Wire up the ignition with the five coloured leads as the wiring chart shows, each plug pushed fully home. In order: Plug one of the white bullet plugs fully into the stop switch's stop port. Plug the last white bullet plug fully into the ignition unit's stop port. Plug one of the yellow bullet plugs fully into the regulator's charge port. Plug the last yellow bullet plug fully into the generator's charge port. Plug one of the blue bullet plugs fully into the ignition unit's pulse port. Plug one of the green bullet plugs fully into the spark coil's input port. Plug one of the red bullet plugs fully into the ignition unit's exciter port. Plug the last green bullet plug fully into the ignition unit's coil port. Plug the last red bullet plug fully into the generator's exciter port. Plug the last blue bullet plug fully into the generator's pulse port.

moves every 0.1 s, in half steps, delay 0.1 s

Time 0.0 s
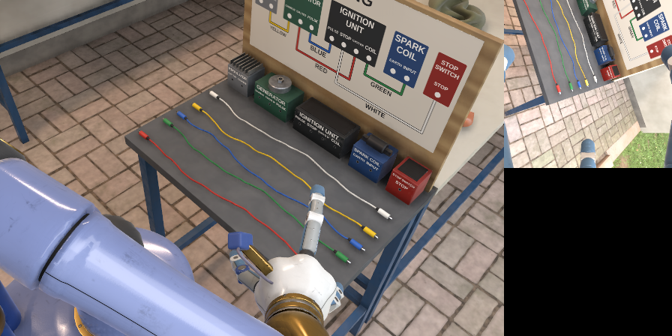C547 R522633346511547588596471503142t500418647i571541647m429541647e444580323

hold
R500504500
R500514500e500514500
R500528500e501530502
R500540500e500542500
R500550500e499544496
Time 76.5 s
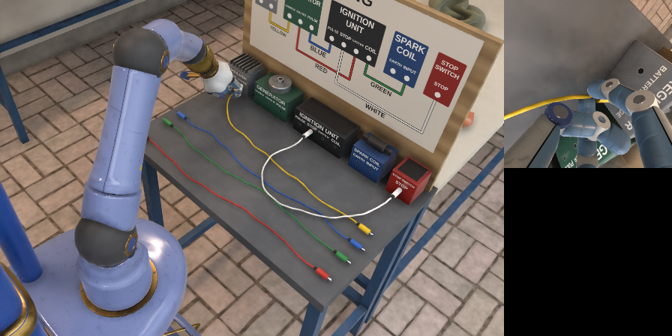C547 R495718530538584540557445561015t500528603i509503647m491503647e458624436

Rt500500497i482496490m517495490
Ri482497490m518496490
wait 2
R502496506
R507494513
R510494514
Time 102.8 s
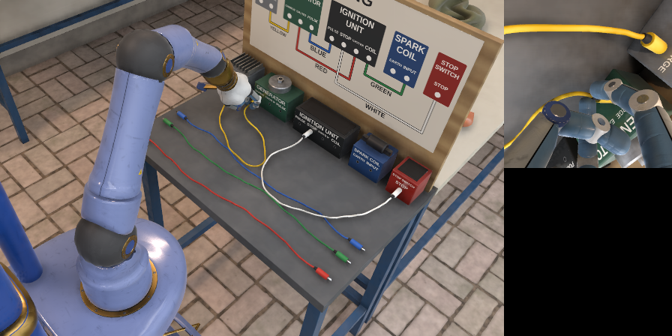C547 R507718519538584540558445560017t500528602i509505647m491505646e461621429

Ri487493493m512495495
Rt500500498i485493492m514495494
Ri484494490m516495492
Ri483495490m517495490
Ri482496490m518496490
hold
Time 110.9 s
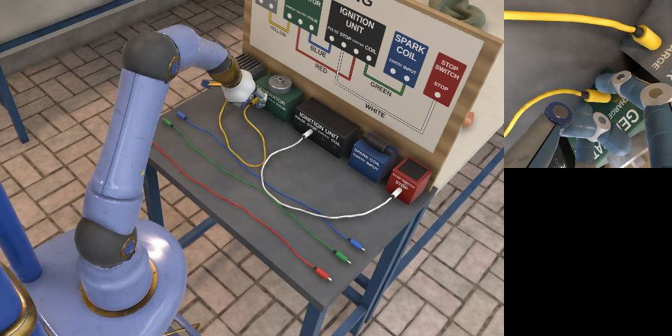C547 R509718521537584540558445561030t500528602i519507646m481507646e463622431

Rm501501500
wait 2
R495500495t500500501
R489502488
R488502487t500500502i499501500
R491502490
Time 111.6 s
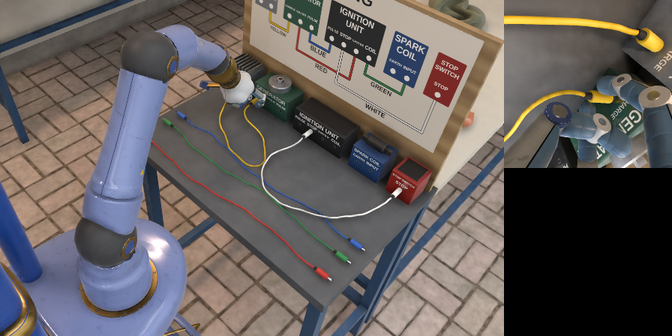C547 R508718520537584540558445561029t500528601i517509647m483509647e462621430

R494502493
hold
hold
hold
Ri491494499m509495499
hold
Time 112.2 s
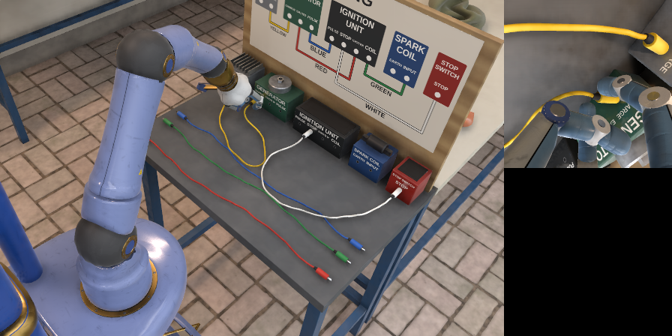C547 R507719518537584540558445561029t500528602i516510647m483509647e461621429

Ri490494498m510495498
Ri492495497m508496498
Ri488493495m510496496
Ri487493494m513495494
Rt500500498i485494492m515495493
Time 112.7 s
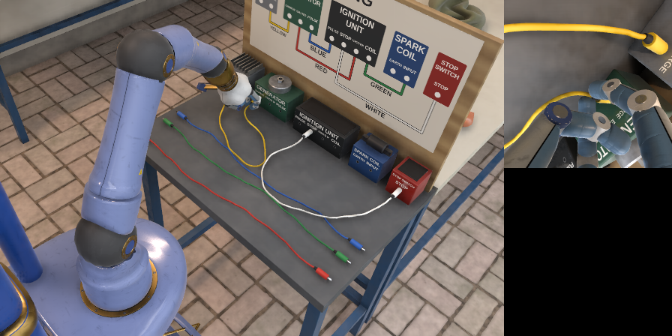C547 R507718519537584540558445561016t500528602i509504647m491504646e461621429

Ri483494490m517495491
Ri483495490m518496490
Ri482496490m518497490
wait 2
R506498509
R515496517
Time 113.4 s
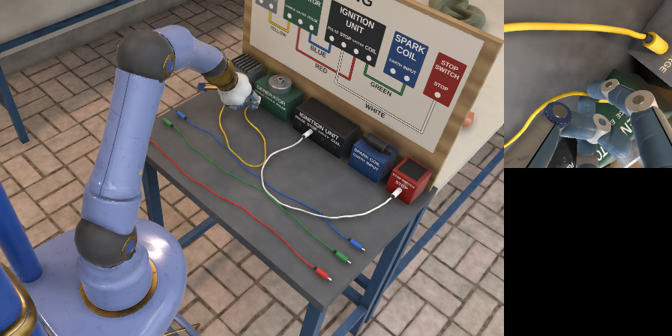C547 R507718519537584540558445561014t500528600i508502646m492502646e462621430

R517498518
R517498516
R514498515i492509498m508510499
R514500515t500499499
R514500515
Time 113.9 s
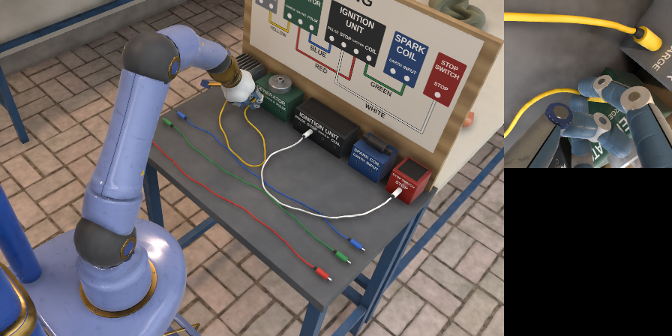C547 R509718521537584539558446561017t500528600i508494643m491495644e463622431

Ri493511500
Rt500500501
Ri494512502
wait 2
R514498513
R514498515
R514498515
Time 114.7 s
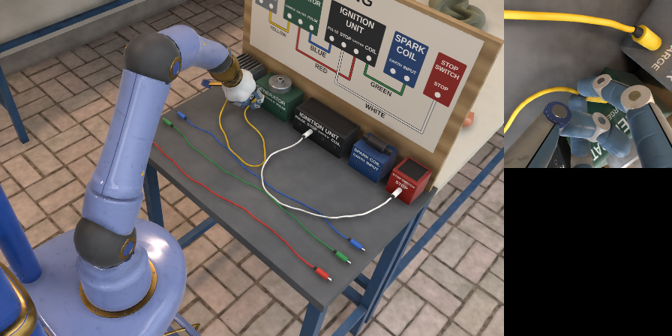C547 R510718522537584539558446561018t500527601i509492643m491493643e464623431

hold
hold
R508500508
R503500503
R500500500
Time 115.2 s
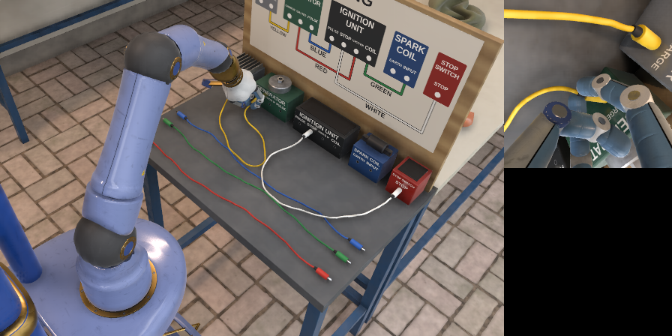C547 R509718521537584539558446561017t500528600i509493643m491494643e464623431

R500498500
hold
hold
hold
R505498505t500500499i507504500m493504500
hold
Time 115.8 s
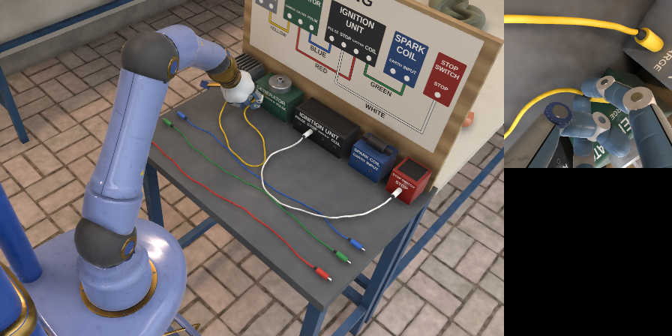C547 R509718521537584539558446561015t500527601i509497645m491498645e463622431

Ri507504499m493504499
Ri507505499m493505499
Rt500500501i507507502m493506502
R500500500i503507503m498506503
Rt500501502i499505503m501505503
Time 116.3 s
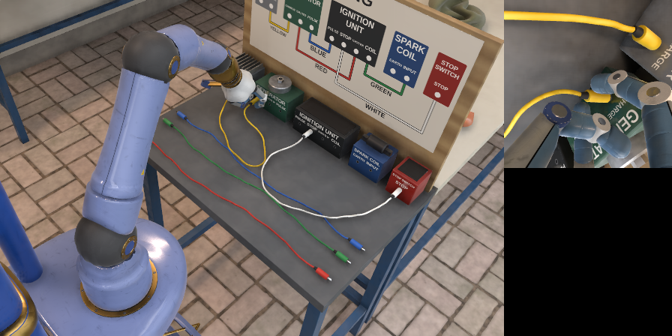C547 R509718521537584540558446561028t500527600i519503644m481504644e463622431

Ri497503501m503503501
hold
Rt500500501
Ri499501500
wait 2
R495500495
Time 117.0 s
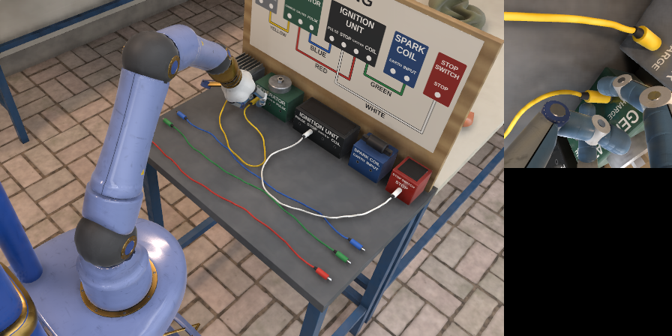C547 R509718521537584540558445561029t500528603i517510646m483509646e463622431

R489500488
R488500487
R491500488
hold
hold
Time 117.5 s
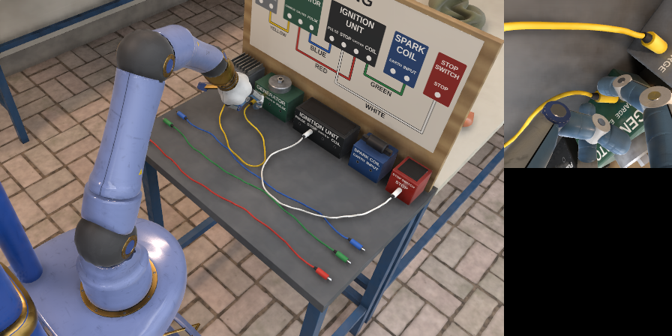C547 R507718519537584540558445561029t500528603i517510646m483509646e461621429

R500500500
hold
Ri493496501m508496501
Ri492495500m509496500
Ri490494498m510495498
Ri491495497m508495497
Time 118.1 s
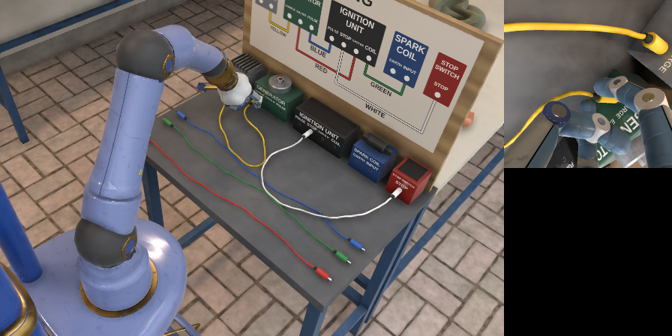C547 R507718519537584540558445561022t500528603i512507647m488507647e461621429

Ri490494495m508495496
Ri487493493m513494494
Ri485493492m515494492
Rt500500499i484494490m516494490
Ri483495490m517495490
